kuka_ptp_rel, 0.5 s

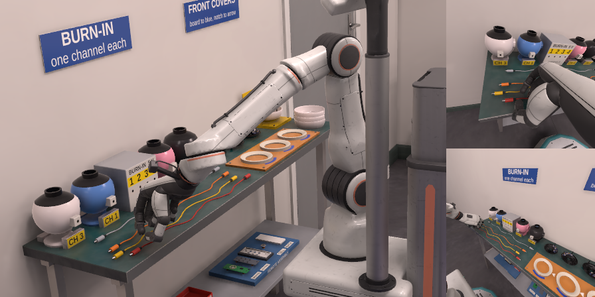R joints -57 -1 121 -67 57 113, 457 381 830, 20 34 -92, 85 -52 -1, 9, tips 24 45 154, 25 89 157, 9 62 105, -14 57 94, -30 56 85. Torso joints 293. Base. Camera -492 1557 1537, 49 -82 -31, -87 -49 -7

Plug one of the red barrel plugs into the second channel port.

PTP_REL {A1 -0.54, A2 7.72, A3 -9.93, A4 2.86, A5 9.04, A6 -12.21}
GRIP(11.9)
SET_thumb({thumb_x 0.1, thumb_y -2.1, thumb_z -0.1})
SET_index({index_x -0.9, index_y 0.9, index_z 0.3})
